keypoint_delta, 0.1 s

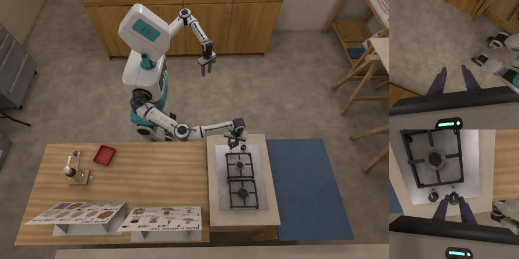R 220 1291 578, 1 100 0, -96 0 27, 33. L 69 1281 1170, 0 100 0, -79 0 -61, 47. Base. Camera 2258, -1 88 47, 100 2 0

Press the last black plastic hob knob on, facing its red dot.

R500500500490500503510500497 L500500500 B500500500
